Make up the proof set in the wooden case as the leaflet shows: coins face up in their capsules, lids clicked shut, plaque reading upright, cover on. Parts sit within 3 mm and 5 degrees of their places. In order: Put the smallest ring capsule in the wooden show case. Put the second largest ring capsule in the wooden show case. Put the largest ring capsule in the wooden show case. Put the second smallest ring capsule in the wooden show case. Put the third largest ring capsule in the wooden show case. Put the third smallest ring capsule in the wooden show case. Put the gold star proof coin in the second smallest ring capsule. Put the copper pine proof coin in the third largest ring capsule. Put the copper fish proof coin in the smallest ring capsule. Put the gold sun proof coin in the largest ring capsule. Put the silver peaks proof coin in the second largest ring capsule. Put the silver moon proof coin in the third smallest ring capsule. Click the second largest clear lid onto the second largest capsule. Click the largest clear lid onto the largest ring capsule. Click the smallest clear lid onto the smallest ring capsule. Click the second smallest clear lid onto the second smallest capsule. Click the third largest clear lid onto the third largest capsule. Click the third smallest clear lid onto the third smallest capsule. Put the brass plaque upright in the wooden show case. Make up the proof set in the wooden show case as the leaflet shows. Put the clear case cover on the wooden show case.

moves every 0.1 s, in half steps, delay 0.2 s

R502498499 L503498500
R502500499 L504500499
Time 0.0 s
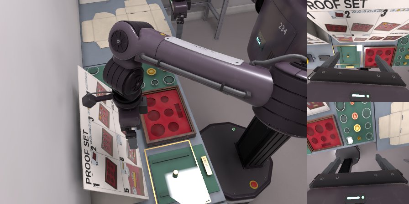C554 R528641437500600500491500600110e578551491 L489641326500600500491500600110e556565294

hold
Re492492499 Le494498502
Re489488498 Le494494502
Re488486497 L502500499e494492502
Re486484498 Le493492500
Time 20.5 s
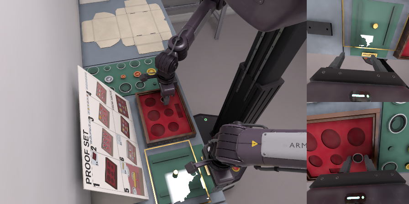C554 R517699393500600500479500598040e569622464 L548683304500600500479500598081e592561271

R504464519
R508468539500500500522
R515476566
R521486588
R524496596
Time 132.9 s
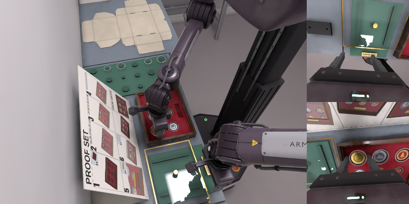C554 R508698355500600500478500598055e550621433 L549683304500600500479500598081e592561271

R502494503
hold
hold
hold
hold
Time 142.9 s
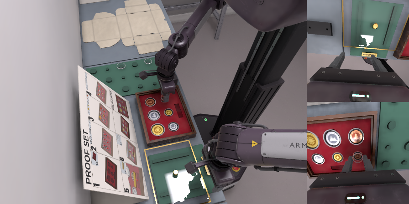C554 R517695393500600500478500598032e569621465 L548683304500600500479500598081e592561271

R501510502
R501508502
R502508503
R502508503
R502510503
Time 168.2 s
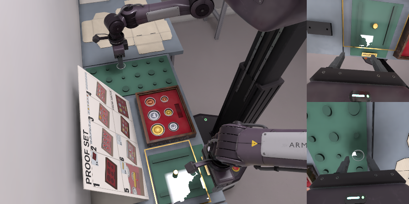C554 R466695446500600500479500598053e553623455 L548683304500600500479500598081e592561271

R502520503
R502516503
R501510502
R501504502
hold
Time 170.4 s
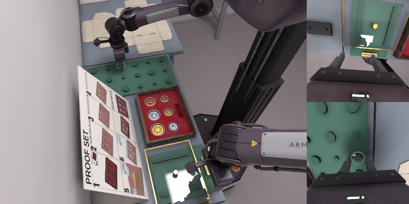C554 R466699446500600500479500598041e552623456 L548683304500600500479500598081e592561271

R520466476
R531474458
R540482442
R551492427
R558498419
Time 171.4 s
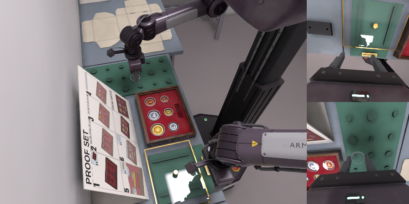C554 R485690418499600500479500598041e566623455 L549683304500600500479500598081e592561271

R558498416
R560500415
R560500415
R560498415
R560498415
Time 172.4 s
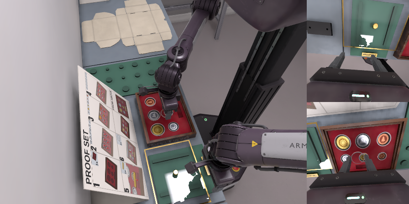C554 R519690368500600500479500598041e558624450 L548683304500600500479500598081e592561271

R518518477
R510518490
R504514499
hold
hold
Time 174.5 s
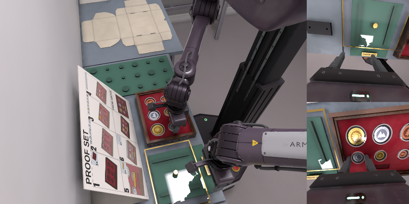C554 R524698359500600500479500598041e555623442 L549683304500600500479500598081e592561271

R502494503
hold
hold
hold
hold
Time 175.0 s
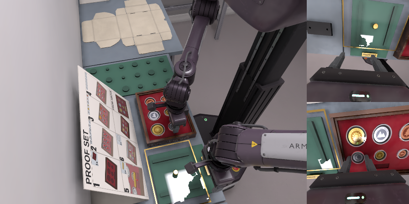C554 R524697359500600500479500598041e556623442 L548683304500600500479500598081e592561271

R500502503
R500502503500500500510
R501500502500500500508
hold
hold
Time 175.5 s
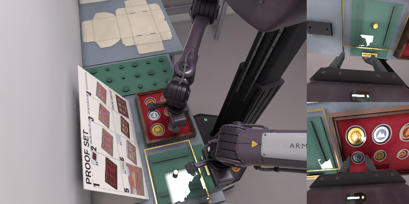C554 R524698359500600500479500598041e556623442 L548683304500600500479500598081e592561271

hold
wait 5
R501500504
hold
hold
hold
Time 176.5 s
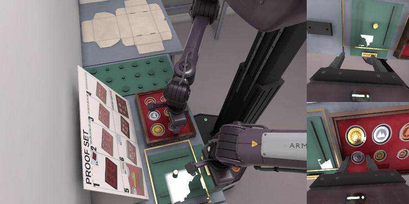C554 R524698359500600500479500598049e556623442 L548683304500600500479500598081e592561271

hold
Re486500501
hold
Re482498498
R502492503 L504504512
R500472503 L509520540
R500454507 L514536564
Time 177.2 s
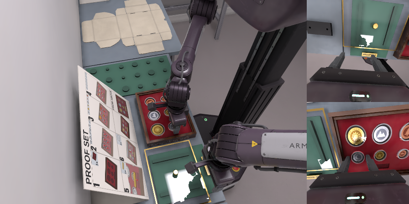C554 R524698359500600500479500598049e553623443 L548682304500600500479500598081e592561271

R500448520 L517544569
R500456537 L515540558
R498468558 L508528531
R494482578 L503514510
R493492593 L501506502
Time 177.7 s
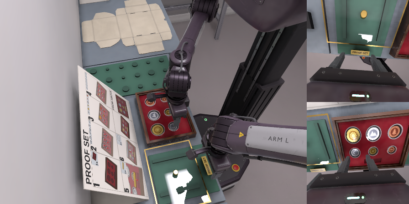C554 R524687363500600500479500598049e556624447 L552692318500600500479500598081e584569274

R493498603
R492500609 L501498502
R492500609
R491500607
R491500607
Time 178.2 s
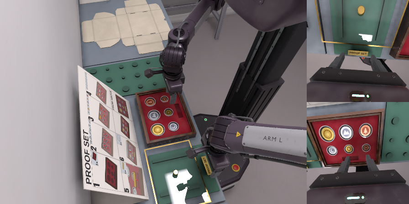C554 R522685388500600500479501598049e568622465 L552694319500600500479500598081e583571275

R493500606
R493500606
R491500607e559478492
R490500606e551484475
R490500606
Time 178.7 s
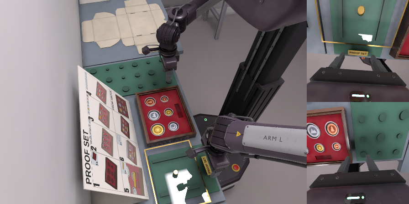C554 R519685418500600500479501598049e587614474 L552694319500600500479500598081e583571275

R493500603
R494500591
R495500575e502506459
R496498552e494508475
R496498532e494508485
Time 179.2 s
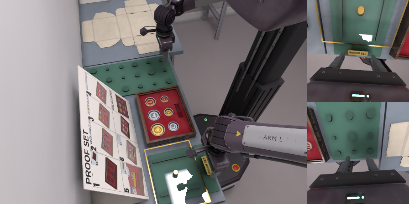C554 R517685446500600499479501598049e599611460 L552694319500600500479500598081e583571275

R499500516e498504494
R502500506e500502500
hold
hold
L501508502
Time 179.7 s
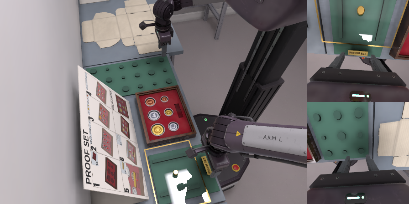C554 R516685453500600500479500598049e598612456 L552694319500600500479500598081e583571275

L498518501
L500520503
L500516503e485506506
L501510502
L500504500
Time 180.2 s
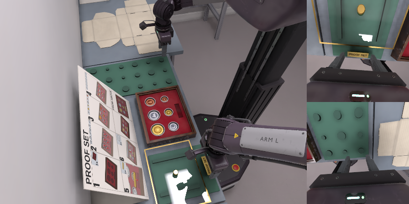C554 R516685453500600500479500598049e598612456 L551697319500600500479500598081e582573275

hold
L501500502
L501500502498502501479
hold
L502498503500500500500
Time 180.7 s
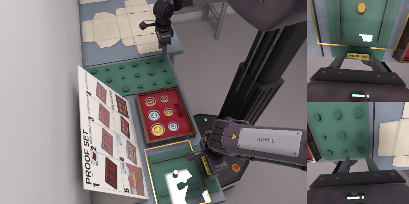C554 R516685453500600500479500598049e598612456 L551699319500600500479500598081e580573276

hold
hold
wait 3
L501482502
L500466503
L497462512
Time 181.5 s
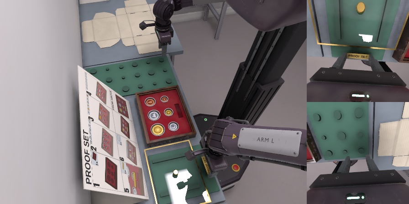C554 R516685453500600500479500598049e598612456 L551699319500600500480500598069e580573276

L494466526
L485472545
L479482564
L476492579e435524529
L471496590
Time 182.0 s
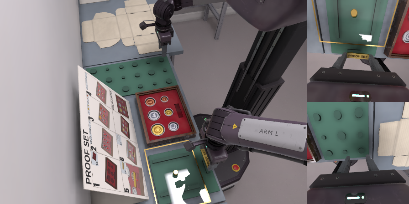C554 R516685453500600500479500598049e598612456 L549690324499600500480500598069e580571275

L469498591
L472500591
L474498590e436534558
L473498589e438530564
L471498590e444530570
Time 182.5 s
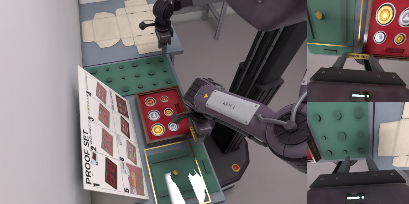C554 R516685453500600500479500598049e598612456 L541690348500600500480500598069e562580287

L473500589e451528572
L476502579e460524568
L481506566
L485510545
L494514526
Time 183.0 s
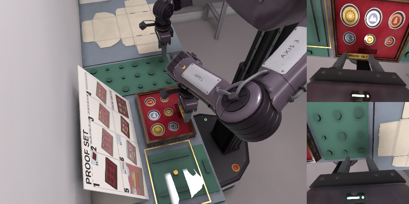C554 R516685454500600500479500598049e598612456 L534690371500600500480500598069e548588305

L498514511
L501512502
L502508499
L502502499
hold
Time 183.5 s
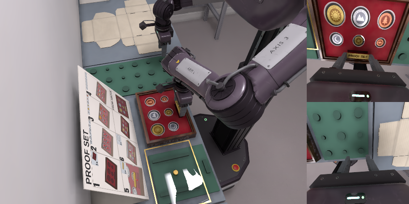C554 R516685454500600500479500598049e598612456 L531694379500600500480500598069e545592313

hold
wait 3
L502498496
hold
hold
L503500500
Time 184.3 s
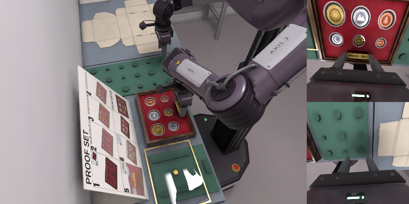C554 R516685454500600500479500598049e598612456 L531694378500600500480500598069e546592312

hold
L501504502501502504500
L500510503501502512500
L501512502502500516500
L501510502502500513500
L502508499501500509500e515510489
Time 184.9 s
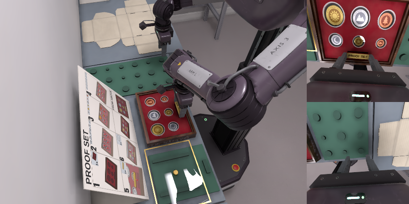C554 R516685454500600500479500598049e598612456 L531695378496600500480499598069e546592312

L502506499e517514493
L504502499e514510495
L506500495
L506502495499500498500
L504504499499500491500
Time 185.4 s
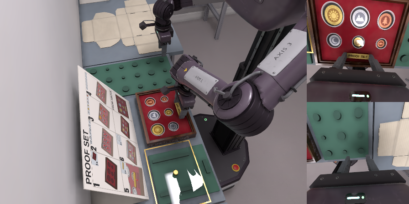C554 R516685454500600500479500598049e598612456 L531698378489599501480497598069e550595310

L503504500498500487500
L501502502499500486500
L501502502499500488500
hold
hold
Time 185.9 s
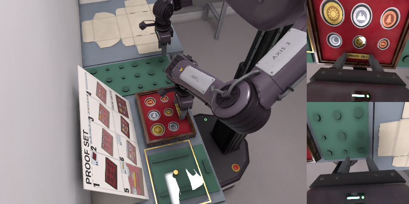C554 R516685454500600500479500598049e598612456 L531699378497600500480499598069e549595312

L502500499500500500510
L502500499500500500507
hold
hold
hold
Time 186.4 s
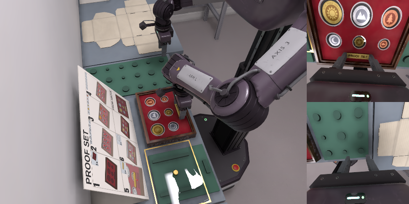C554 R516685454500600500479500598049e598612456 L531699378500600500480500598069e549596313

hold
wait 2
L501484502
L502468499
L499464486
L499468471500500500460
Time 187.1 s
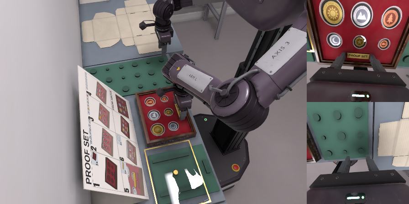C554 R516685454500600500479500598049e598612456 L531698378500600500480500598076e549595313

L497476451500500500460e505474459
L494484430500500500460e514468448
L491492413e526468440
L490498404500500500467e534468438
L490500401e540468442
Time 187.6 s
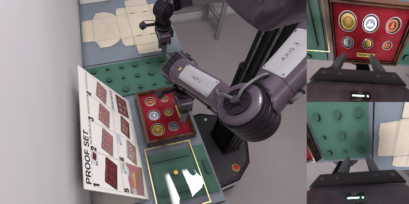C554 R516685454500600500479500598049e598612456 L530690370500600500480500598075e551589303

L492500400e539466448
L490500401
L489498402
L489498399
L489500402
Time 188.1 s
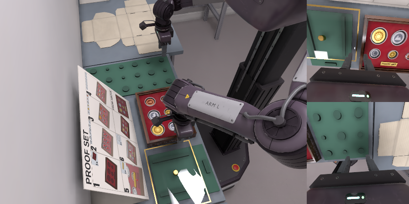C554 R516685453500600500479500598049e598612456 L527690340500600500480500598035e561580287

L490500414e524476478
L493500429500498500500e514480485
L497502451
L499504471
L501506487
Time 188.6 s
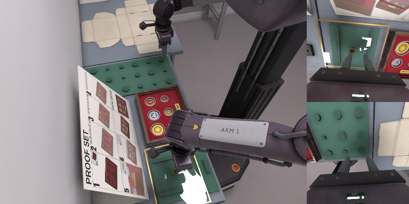C554 R516685453500600500479500598049e598612456 L524690315500600500479500598035e570574280

L500504497
hold
hold
hold
hold
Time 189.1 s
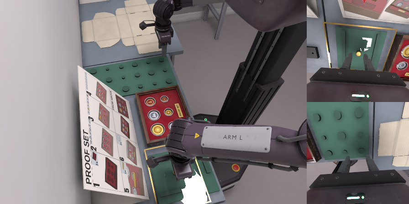C554 R516685453500600500479500598049e598612455 L523691311500600500479500598035e571573279

hold
L501498504
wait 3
L501512502
L500524503
L500526503
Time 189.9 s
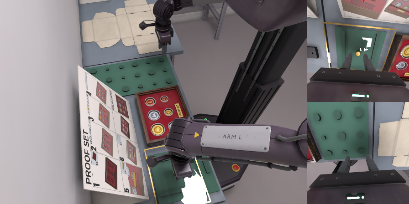C554 R516685453500600500479500598049e598612456 L523691312500600500479500598035e570574279

L500522500
L501516502
L501508502
hold
hold
